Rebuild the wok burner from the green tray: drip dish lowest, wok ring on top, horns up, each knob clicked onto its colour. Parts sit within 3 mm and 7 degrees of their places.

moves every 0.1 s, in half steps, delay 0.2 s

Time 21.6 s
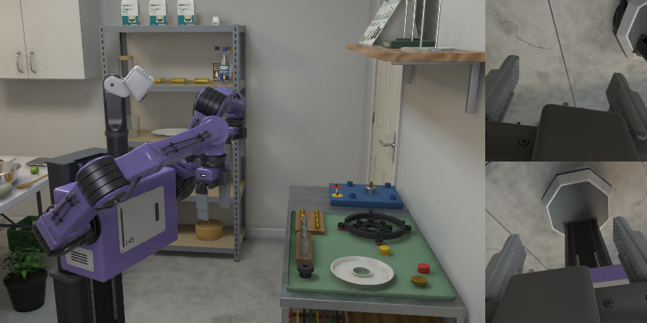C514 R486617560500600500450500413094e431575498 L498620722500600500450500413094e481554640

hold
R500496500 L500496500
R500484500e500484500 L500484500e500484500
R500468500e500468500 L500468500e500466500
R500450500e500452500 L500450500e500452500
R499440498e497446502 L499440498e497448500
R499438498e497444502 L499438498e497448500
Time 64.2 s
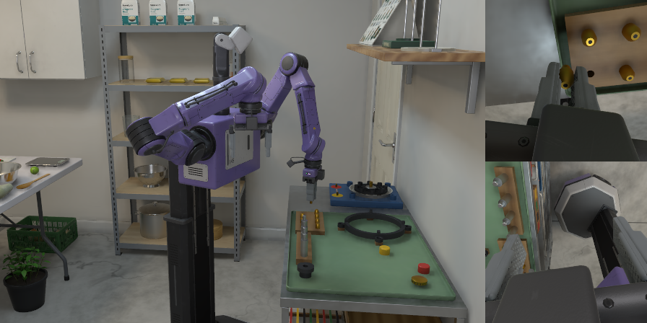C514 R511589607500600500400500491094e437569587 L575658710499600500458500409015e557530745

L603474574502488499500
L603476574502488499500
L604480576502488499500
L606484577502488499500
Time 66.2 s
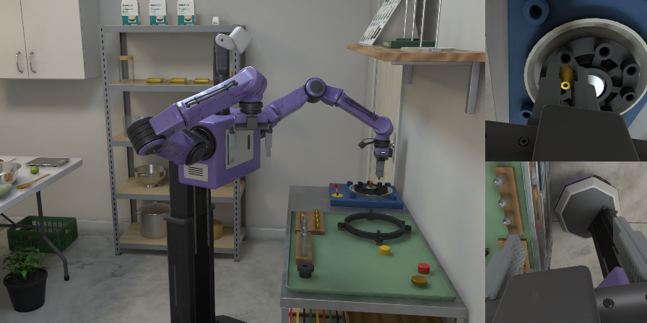C514 R511589607500600500400500491094e437569587 L656652769500600500488500401015e582559781

hold
hold
L500512497
L502522499
L502526499
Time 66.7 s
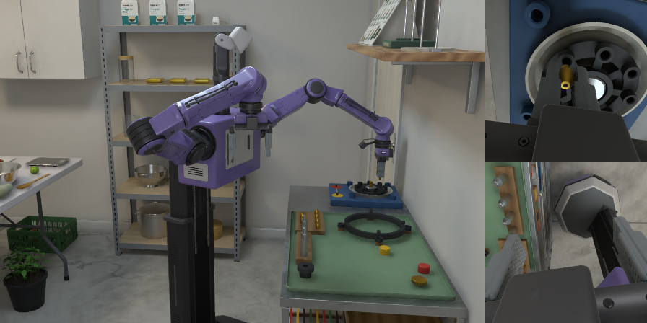C514 R511589607500600500400500491094e437569587 L657653769500600500488500401015e583560781

L502522499
L502518499
L500516500
L500514500
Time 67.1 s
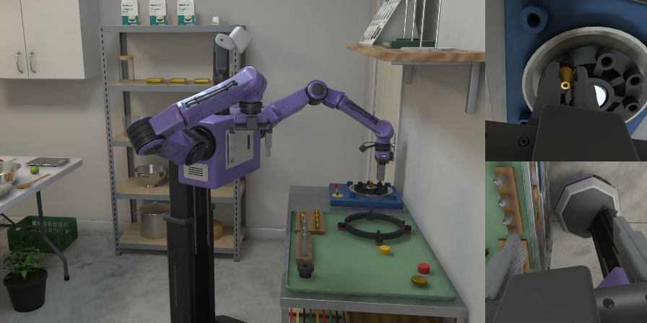C514 R511589607500600500400500491094e437569587 L657657768500600500488500401015e584562780

L500510500
hold
L500502500
hold
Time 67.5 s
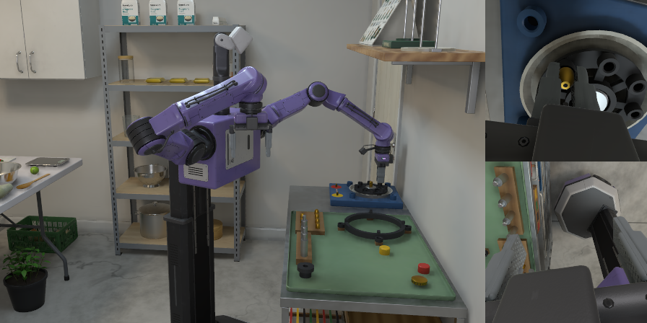C514 R511589607500600500400500491094e437569587 L657659768500600500488500401015e585563780

hold
L500502500500500500512
hold
hold
hold
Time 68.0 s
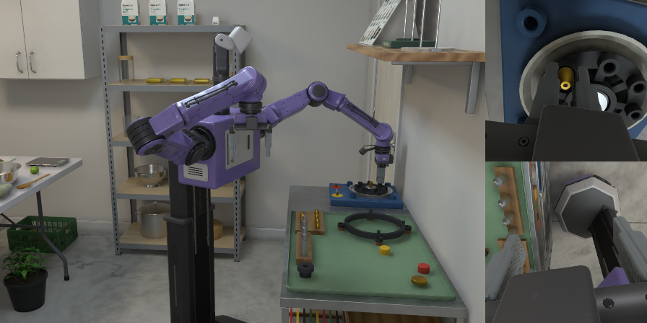C514 R511589607500600500400500491094e437569587 L657659768500600500488500401028e585563779

L500494500
L500488500
L500478500
L500470500
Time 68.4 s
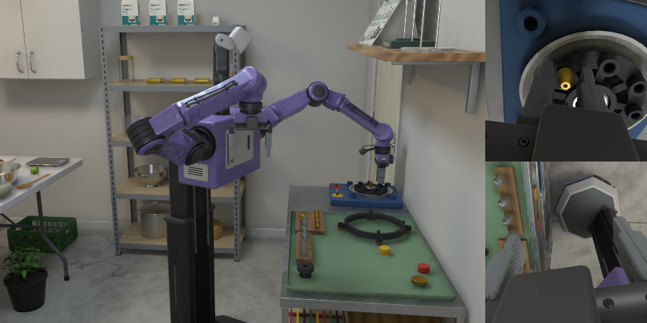C514 R511589607500600500400500491094e437569587 L657659768500600500488500401027e585563780

L490466492
L472464478500504500500
L449468458500508500504e470452506
L424474436501510502500e462442502
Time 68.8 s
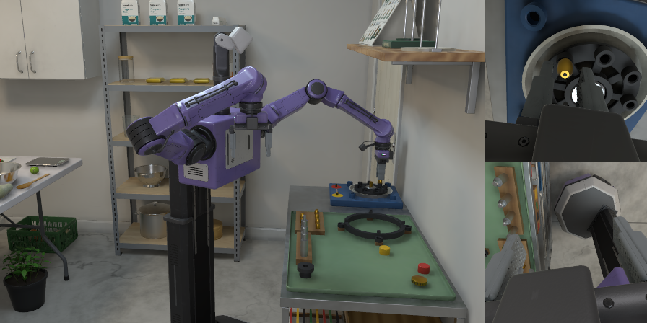C514 R511589607500600500400500491094e437569587 L656654768500600500488500401027e584561780

L406482422501512502500
L399486415500514500500
L396492414498516501500
L396494414498516501500
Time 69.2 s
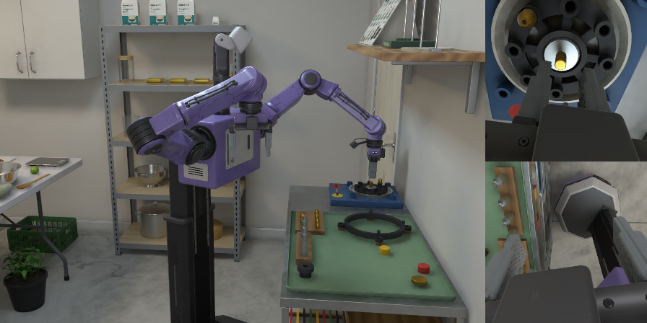C514 R511589607500600500400500491094e437569587 L643650756500600500481500402031e577551780

L396498414500518503500e466458472
L395500413501518502500e468462469
L395504413501518502500
L395506413498518501500
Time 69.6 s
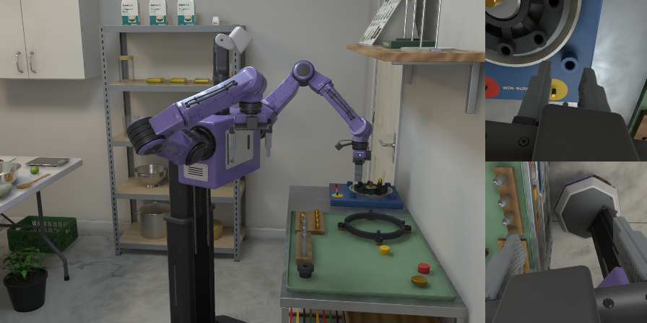C514 R511589607500600500400500491094e437569587 L624649741500600500471500404031e570541776

L395510413498520501500
L395514413498520501500
L396516414500520503500e486484442
L396520414500518503500e488488438
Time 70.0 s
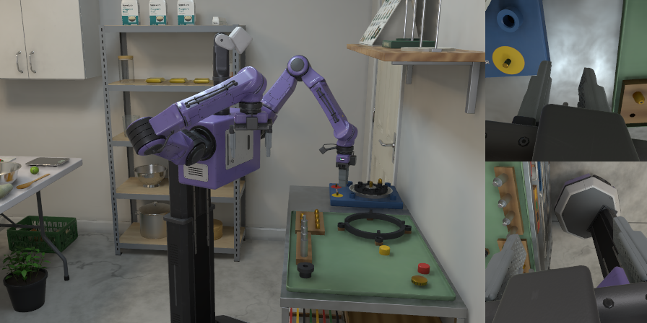C514 R511589607500600500400500491094e437569587 L605650725501600500460500408031e565535768

L396524411498518501500e487492429
L396526411498518501500e485496420
L398528413498516501500e484500414
L400530416498514501500e481504411
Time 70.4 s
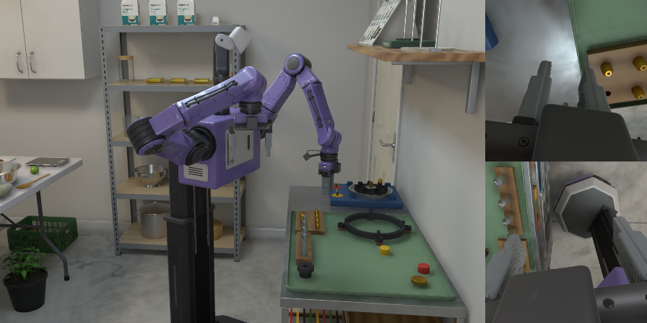C514 R511589607500600500400500491094e437569587 L587653710500600500450501413031e562532756

L407532423498512501500e479508414
L420530434498510501500
L439522448498508501500
L456516462
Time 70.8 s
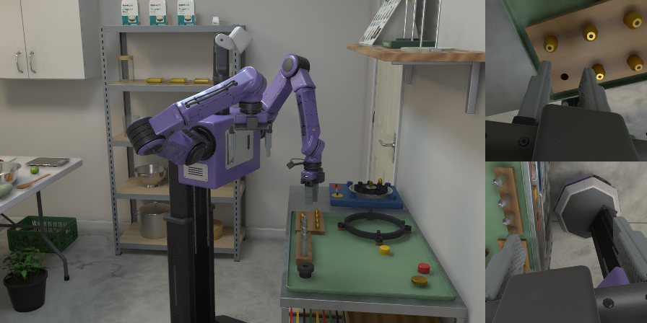C514 R511589607500600500400500491094e437569587 L570659696501600501443501418031e557532740

L474510477
hold
hold
hold
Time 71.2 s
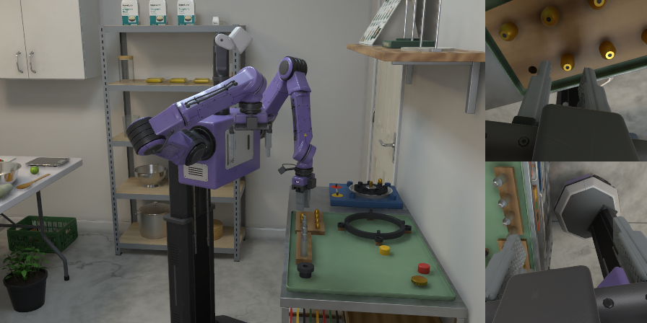C514 R511589607500600500400500491094e437569587 L562661690500600500441501420031e554533731

L500520500498502501500
L501540502
L501546502
L502538499
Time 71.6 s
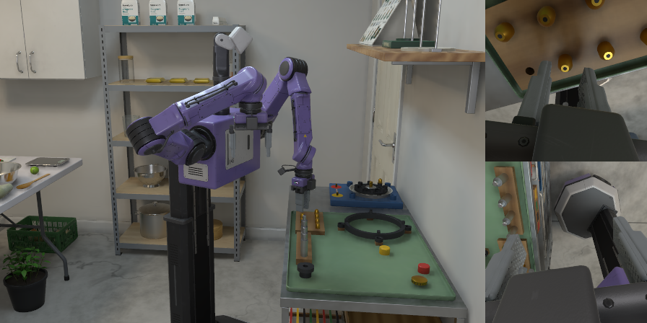C514 R511589607500600500400500491094e437569587 L562663690500600500440500420031e554534730

L500522500
L500510500
hold
hold
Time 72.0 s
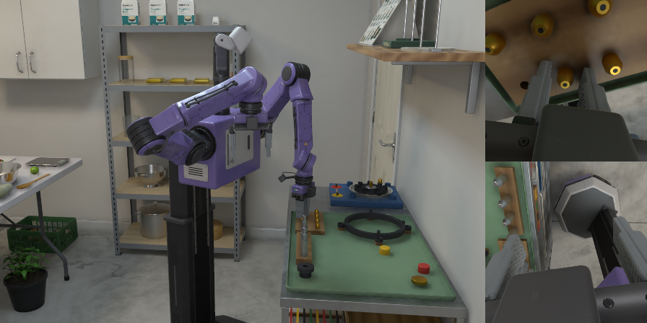C514 R511589607500600500400500491094e437569587 L562670690500600500440500420031e556538724

L500500500500500500469
hold
hold
hold
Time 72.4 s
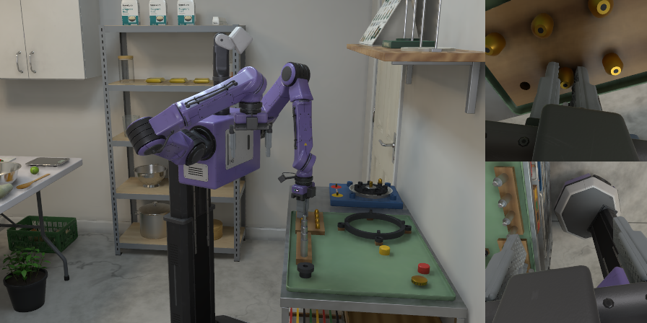C514 R511589607500600500400500491094e437569587 L562670690500600500440500420016e556538724

hold
L500492500
L500484500
L500474500
L502466503
L515458511500498500500
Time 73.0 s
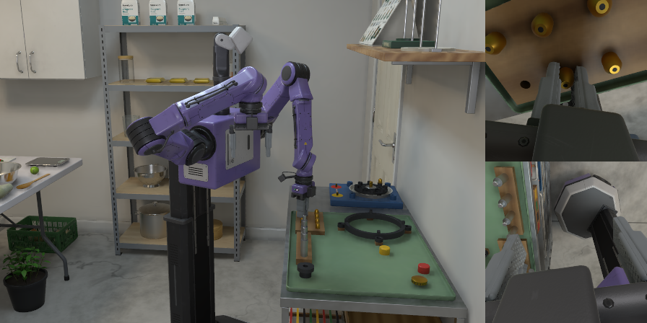C514 R511589607500600500400500491094e437569587 L562669690500600500440500420016e556537725

L533454523501496502500
L560454544501492502500
L583456559500488500500
L597466569500486500500e530494591
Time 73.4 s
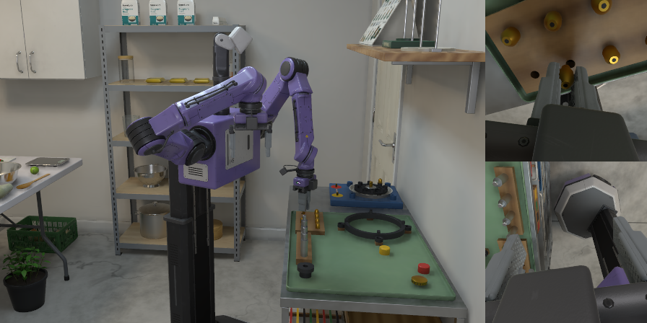C514 R511589607500600500400500491094e437569587 L565662692500600499441499419016e556534732

L603474574500484500500e531502586
L606480575502484499500e529508580
L609480575502482499500
L609480575502482499500
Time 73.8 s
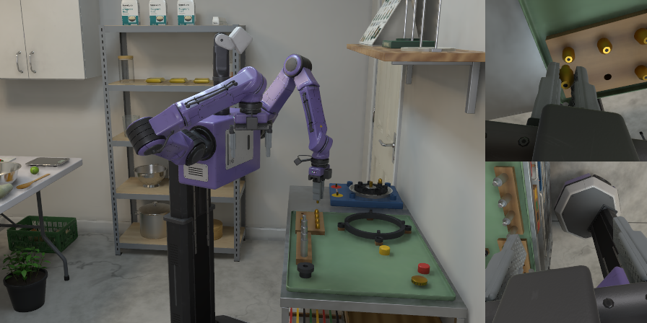C514 R511589607500600500400500491094e437569587 L581655703499600499447498415016e561532749

L609482575502482499500
L607484576502480499500
L609486575502480499500
L610490577502480499500e525528543
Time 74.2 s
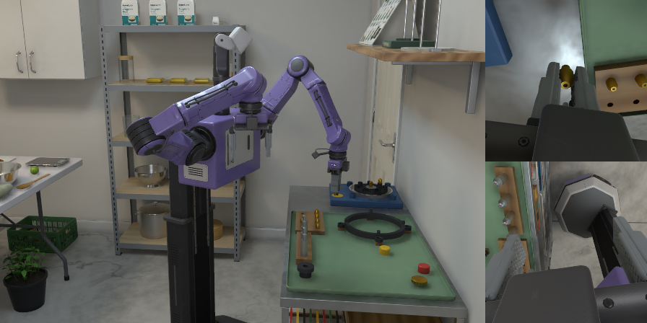C514 R511589607500600500400500491094e437569587 L600652716499600499457499410016e566535761

L610492577502482499500e530532540
L610496577500482497500e533536533
L610500577500482497500e533540526
L610504577502482499500e537546521
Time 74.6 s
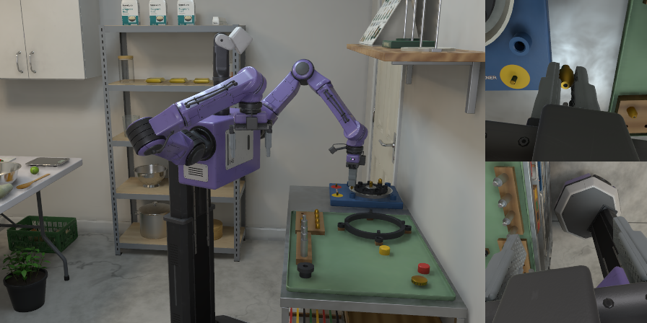C514 R511589607500600500400500491094e437569587 L619649729498600499468499405016e570540770

L609504575502482499500
L608506573500484497500
L603510570500486497500
L590512562500488497500
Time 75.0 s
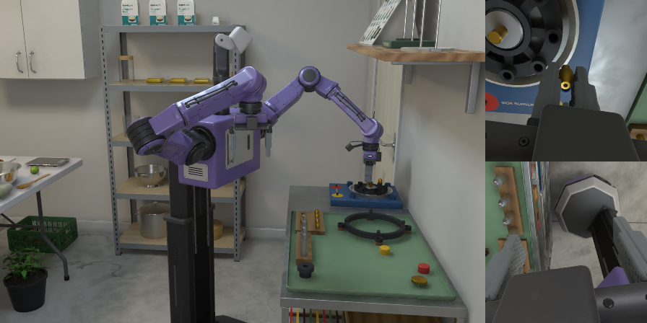C514 R511589607500600500400500491094e437569587 L639650743499600499479499402016e577548774

L574512550
L554508535500494497500
L535506522
L517502510
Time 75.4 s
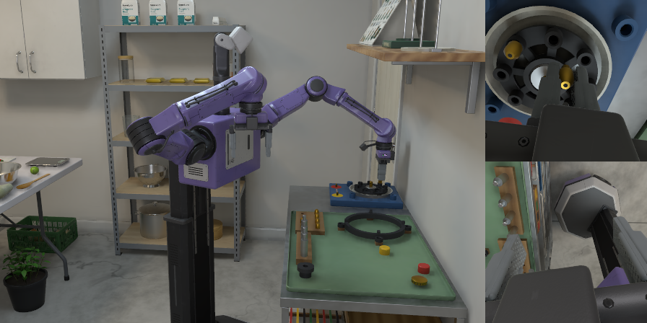C514 R511589607500600500400500491094e437569587 L655652755499600499486499401016e584558774

hold
L502498499500500500500
hold
hold
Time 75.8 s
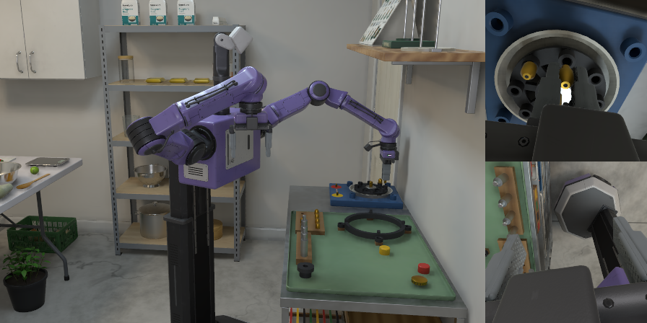C514 R511589607500600500400500491094e437569587 L660653757500600499488499401016e586561774

L502512499
L502522499
L502526499
L503522500
L501518502
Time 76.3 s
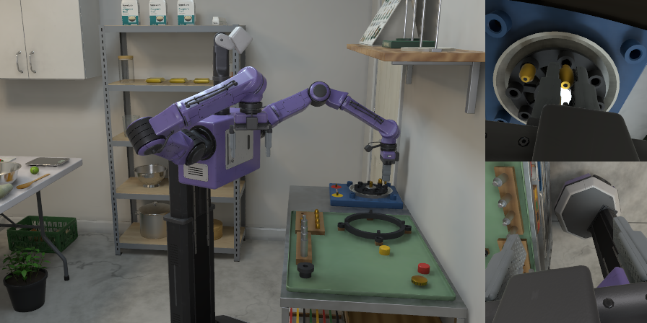C514 R511589607500600500400500491094e437569587 L660654757500600499488499401016e586563773

L500516503
L500518503
L501512502
hold
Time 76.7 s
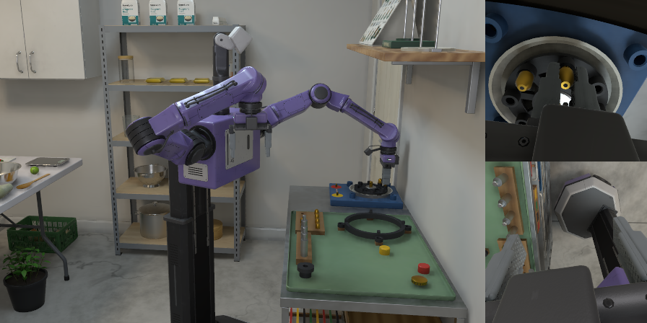C514 R511589607500600500400500491094e437569587 L660658757500600499488499401016e587564773

hold
hold
hold
L500502500500500500511
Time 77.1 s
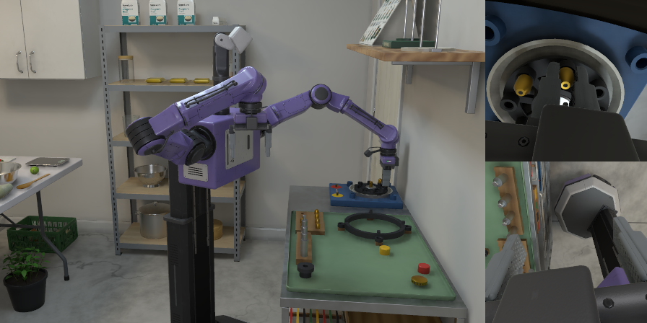C514 R511589607500600500400500491094e437569587 L660659757500600499488499401016e588565773

hold
hold
hold
L500496500
L500488500
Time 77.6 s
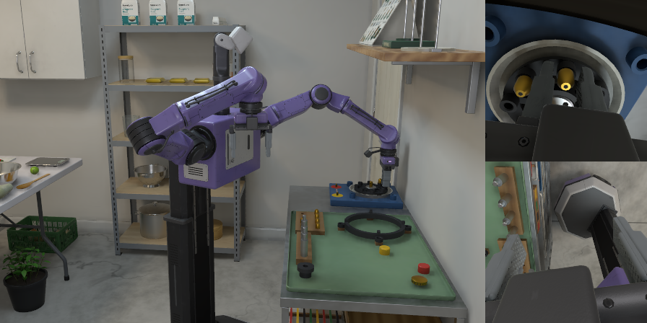C514 R511589607500600500400500491094e437569587 L660660757500600499488499401027e588565773

L500478500
L500470500
L491466494
L475466481500504500500e482468510
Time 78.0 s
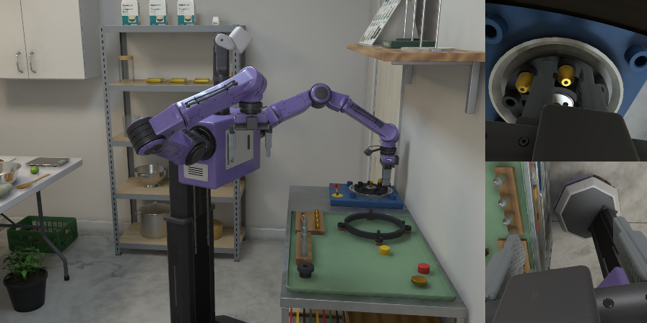C514 R511589607500600500400500491094e437569587 L660657757500600499488499401027e587564773

L451468461500506500504e474454508
L430474442500508500500e466444504
L413480429501510502500
L403486421501514502500
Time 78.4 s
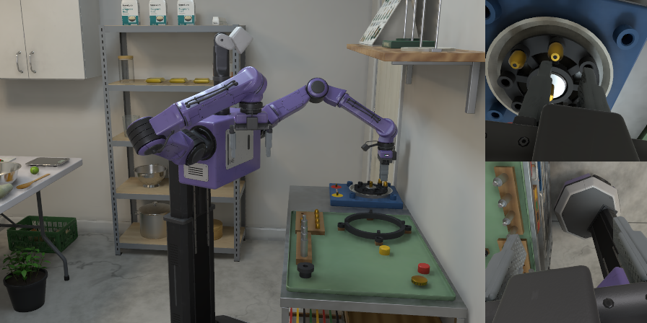C514 R511589607500600500400500491094e437569587 L655651753500600499485499401031e584558774

L400492421501514502500
L399496419500516500500
L399498419498516501500e467458477
L399498419498516501500e470462475
